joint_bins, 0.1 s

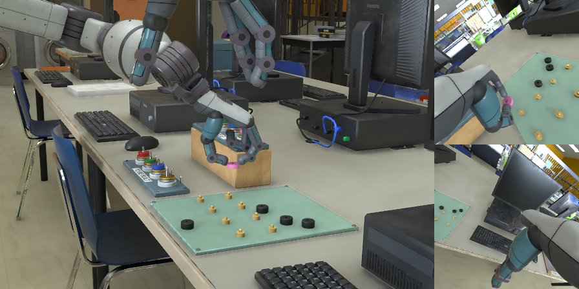R joints 83 90 -39 129 75 -72 41, 585 -420 342, 0 0 -100, 100 0 0, 119, tips 21 -14 152, 30 130 154, 6 130 155. L joints 101 45 -89 111 34 -67 72, 753 109 74, 6 0 -100, -100 8 -6, 10, tips 24 -36 134, 27 -77 136, 9 -56 79. Torso joints 406. Base. Camera 459 -1159 428, 19 95 -23, 98 -20 1

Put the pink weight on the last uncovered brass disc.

128 128 128 128 128 128 128 255 128 128 128 128 128 128 128 128 128 127 137 127 139 126 128 131 0 128 128 128 128 128 128 128 128 128 127 128 128 128
